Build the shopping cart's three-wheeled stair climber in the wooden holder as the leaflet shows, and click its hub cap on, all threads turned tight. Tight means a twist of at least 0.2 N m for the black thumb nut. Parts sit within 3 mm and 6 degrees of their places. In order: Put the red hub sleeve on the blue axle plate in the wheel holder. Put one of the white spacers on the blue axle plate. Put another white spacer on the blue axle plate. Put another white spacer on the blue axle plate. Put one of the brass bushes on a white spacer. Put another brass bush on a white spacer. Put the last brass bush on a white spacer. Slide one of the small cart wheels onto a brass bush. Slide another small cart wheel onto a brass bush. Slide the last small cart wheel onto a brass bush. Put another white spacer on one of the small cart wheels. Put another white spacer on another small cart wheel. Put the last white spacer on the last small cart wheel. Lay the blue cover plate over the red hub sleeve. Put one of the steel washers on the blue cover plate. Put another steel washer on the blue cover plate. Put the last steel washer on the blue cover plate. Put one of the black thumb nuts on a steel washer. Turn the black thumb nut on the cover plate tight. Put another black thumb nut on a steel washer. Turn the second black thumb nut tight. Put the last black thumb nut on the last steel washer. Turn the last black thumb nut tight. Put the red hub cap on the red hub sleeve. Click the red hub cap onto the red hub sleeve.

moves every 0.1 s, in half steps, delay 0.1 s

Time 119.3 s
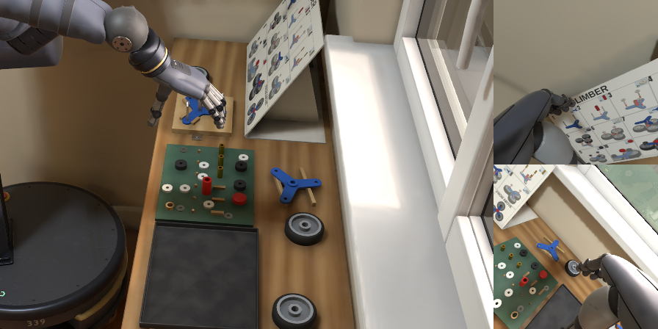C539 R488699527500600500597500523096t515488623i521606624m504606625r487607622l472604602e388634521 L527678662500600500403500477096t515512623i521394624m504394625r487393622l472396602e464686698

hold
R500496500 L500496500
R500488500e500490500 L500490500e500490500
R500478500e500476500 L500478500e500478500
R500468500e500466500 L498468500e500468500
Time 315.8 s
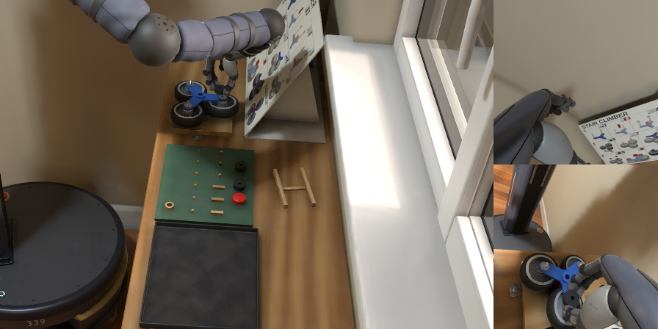C539 R506737615500600500422500563018t515528624i524562625m506561625r490542557l478541551e473672549 L528626663500600500403500477096t515512623i521394624m504394625r487393622l472396602e464634698

hold
hold
hold
hold
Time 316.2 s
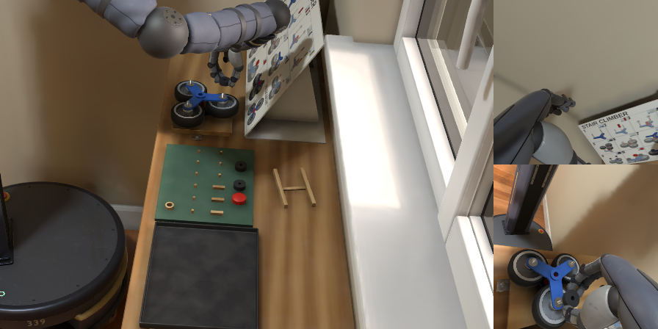C539 R507736619500600500420500560018t515528624i524562625m506561625r490543556l478542551e476672554 L527626662500600500403500477096t515512623i521394624m504394625r487393622l472396602e464634698

hold
R499516504500500502500
R499532504499500504500
R497532505
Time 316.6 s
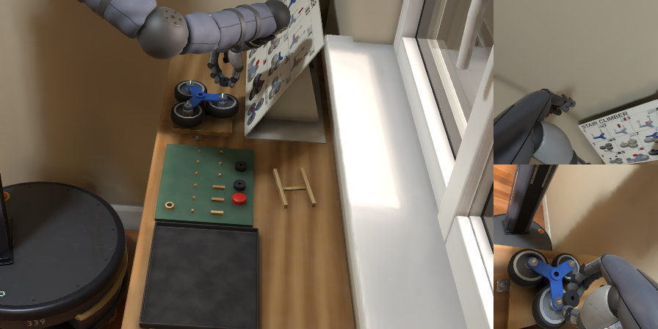C539 R507737620500600500420500560018t515528624i524562625m506561625r490543556l478542551e476672554 L527626662500600500403500477096t515512623i521394624m504394625r487393622l472396602e464634698

R500522502
R500518502
R498516500
R500510500
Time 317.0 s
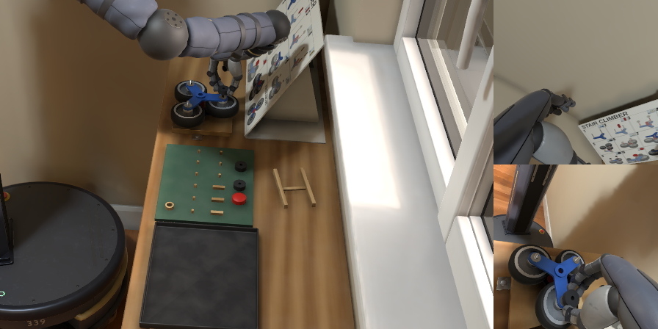C539 R507743620498600499420499560018t515528624i524562625m506561625r490543556l478542551e475675557 L527626662500600500403500477096t515512623i521394624m504394625r487393622l472396602e464634698

R500504500
Rt501512497i499493498
Rt501514496m500493497
R500500500500506500500
R502502500500542500500
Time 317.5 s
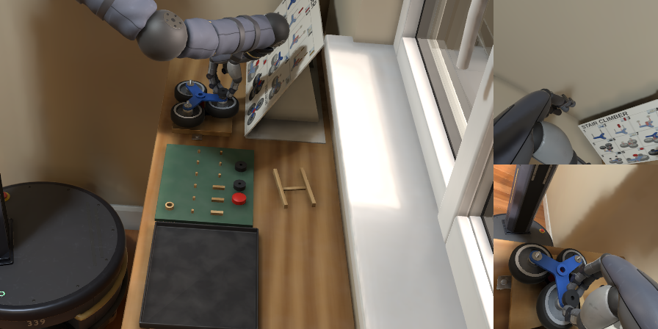C539 R507744620498600500420499560018t515528624i524562625m506560625r490543556l478542551e475675558 L527626662500600500403500477096t515512623i521394624m504394625r487393622l472396602e464634698

R502502500500582500500i499493497e464504428
R502502498500604500500
R502502498500606500500
R502500498502598500500
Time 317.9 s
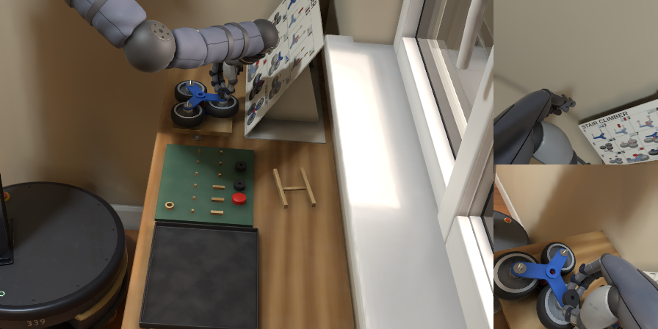C539 R507744620498600500458499591018t515528624i524562625m506560625r490543556l478542551e469676546 L527626662500600500403500477096t515512623i521394624m504394625r487393622l472396602e464634698

R502502498500592500500
R500502500500588500500e456512460
R498502500502584498500e440544478
R500502502502584498500e425576500
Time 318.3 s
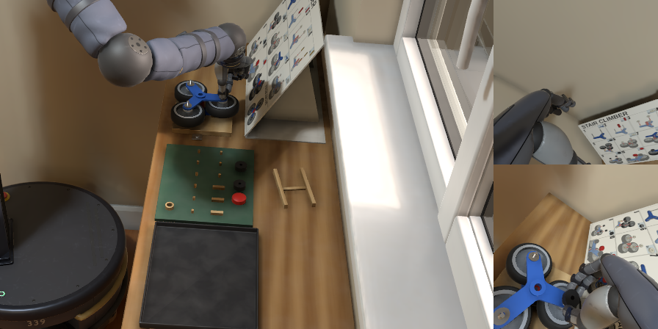C539 R507744620498600501525500597018t515528624i524562625m506560625r490543556l478542551e459676534 L527626662500600500403500477096t515512623i521394624m504394625r487393622l472396602e464634698

R500502500500590500500t503514497e422588523
R502502498500596500500
R502502500500602500500
R500502500498606498500
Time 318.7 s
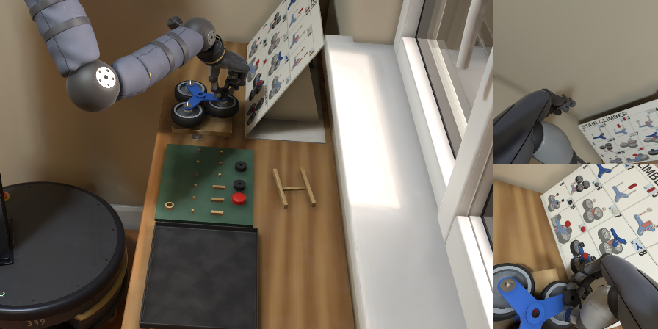C539 R507744620500600502578499562018t515528624i524562625m506560625r490543556l478542551e444692536 L527626662500600500403500477096t515512623i521394624m504394625r487393622l472396602e464634698

R500502498498608498500
R500502498498608500500
R500502500498608500500
R500502500498604500500e495532622
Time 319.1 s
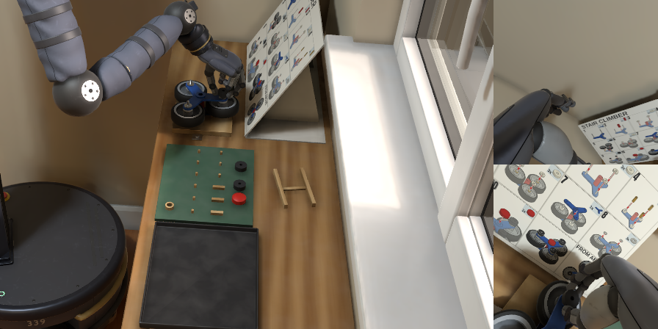C539 R507744619501600502599499490018t516527624i524562625m506560625r490543556l478542551e435707556 L527626662500600500403500477096t515512623i521394624m504394625r487393622l472396602e464634698

R500502500498572500500
R500500500498532500500
hold
hold
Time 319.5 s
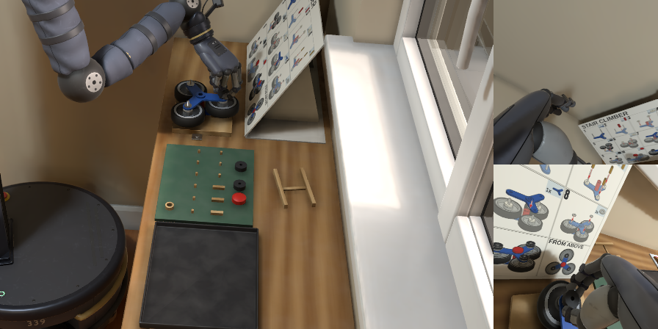C539 R507744619503600501581499442018t515527624i524561625m506560625r490543556l478542551e434712573 L527626663500600500403500477096t515512623i521394624m504394625r487393622l472396602e464634698

Rt502513497i499495499m500496499
Rt501505499i499498500m500498500
Rt500499500i500501500m500501500
R502502500t500498500i500502500m500502500
Rt500497500i500503500m500503500
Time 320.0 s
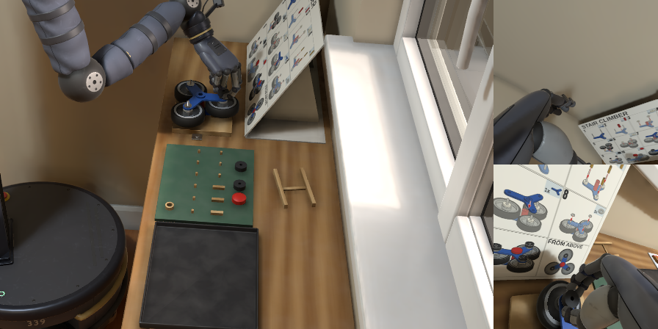C539 R507744619503600501581498441020t515526625i524562625m506560626r490543556l478542551e434712573 L527626662500600500403500477096t515512623i521394624m504394625r487393622l472396602e464634698

Rt500497500i500504500m500504500
Rt500495500i500506500m500510500r500499502l500499503
Rt500496500i500506500r500498506
Rt500499500r500499505l501498506
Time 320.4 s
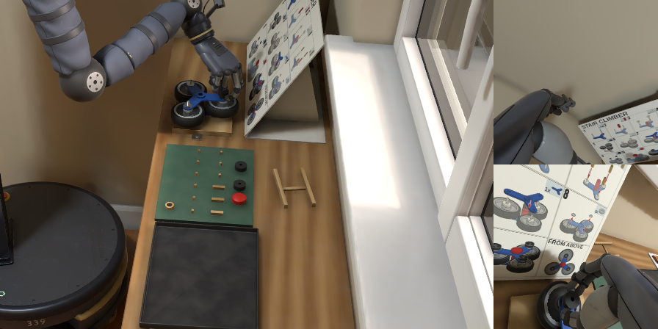C539 R507744619502600500581498441029t515522625i524567625m506566625r490542557l478542551e434712573 L527626662500600500403500477096t515512623i521394624m504394625r487393622l472396602e464634698

Rt500501500r500499503l500499503
R500500500500498500500t500502500i500501500r500500502l500500503
R500500502500464500500r500500502l500500502
R500500500498422500500r500500502
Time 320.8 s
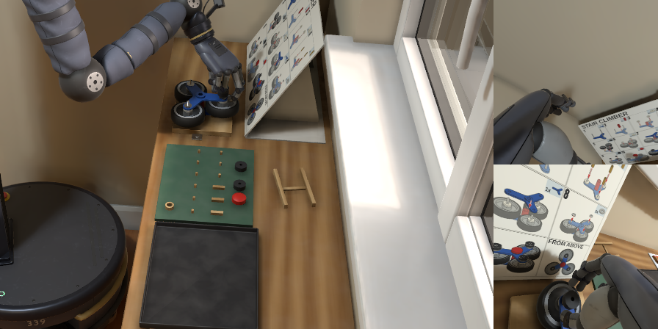C539 R507744619502600500581498442035t515521625i524571625m507572625r490541562l478540556e434712573 L527626662500600500403500477096t515512623i521394624m504394625r487393622l472396602e464634698

R498500498498398500500r500500502e512466381
R498500498498392502500r500500502l501500501
R500500498498390502500
R498500500500390500500r500499501
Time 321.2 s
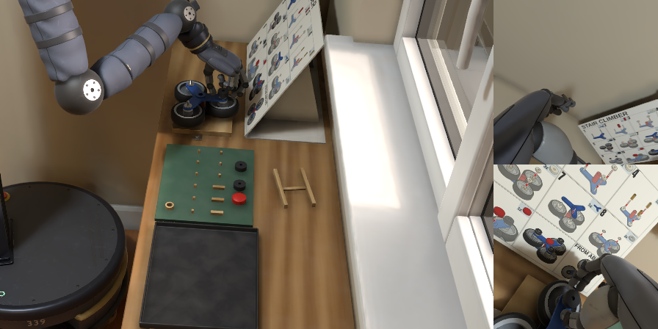C539 R507744619501600500600499504034t515522625i524571625m507572625r490541565l478540558e436705552 L527626662500600500403500477096t515512623i521394624m504394625r487393622l472396602e464634698

R498498502500394500500r500499501l500499501
R498498500500398502500
R502498498500404502500
R504498497502412500500e560434482
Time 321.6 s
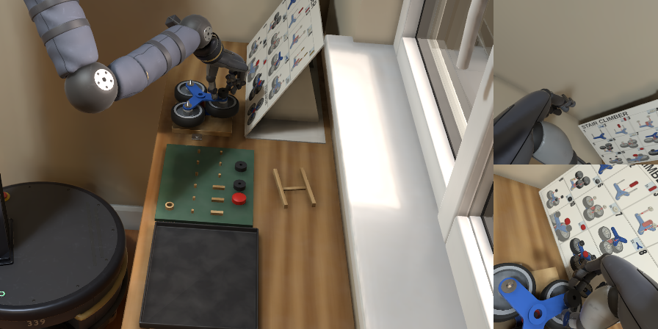C539 R507745620501600499568501573034t515522625i524571625m507572625r490540566l479539559e446690536 L527626662500600500403500477096t515512623i521394624m504394625r487393622l472396602e464634698

R502500498502416502500
R502498498500414502500
R500498502500410502500
R500498502500404502500
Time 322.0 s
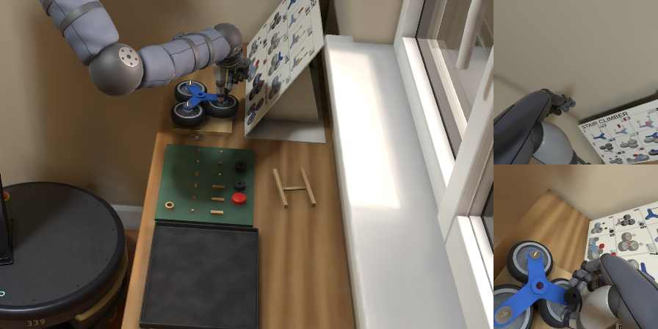C539 R507745619501600499511501599034t515522625i524571625m507572625r490540566l478539560e458680536 L527626662500600500403500477096t515512623i521394624m504394625r487393622l472396602e464634698

R500500502502398502500
R500498502502420500500
R498498502500462500500
hold
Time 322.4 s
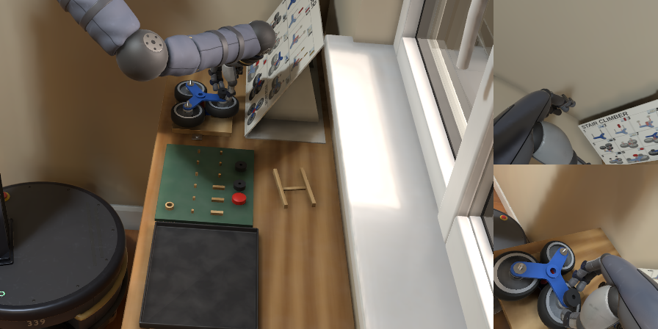C539 R507744620500600501448500585034t515522625i524571625m507572625r490540566l478539560e467680548 L528626662500600500403500477096t515512623i521394624m504394625r487393622l472396602e464634698

hold
hold
R502500500
R502500500500490500500t500505500i500496500m500495500
